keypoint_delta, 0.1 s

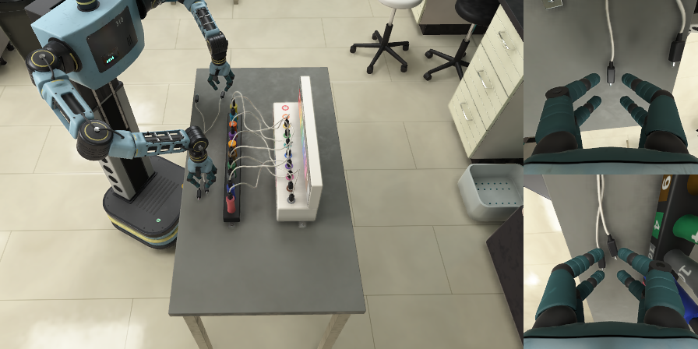R -214 1243 855, 0 100 -4, 100 0 -4, 18, tips 18 -17 131, 19 17 131, -19 17 131, -19 -17 131. L -174 1243 1359, 0 100 4, -99 0 17, 28, tips 19 22 131, 19 -22 131, -19 -22 131, -19 22 131. Base. Camera 1306, 0 82 58, 100 0 0

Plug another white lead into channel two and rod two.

R501504502495500499504500501m500500500r500500500 L500503498504500499495500500t500500500i500500500m500500500r500500501 B500500500
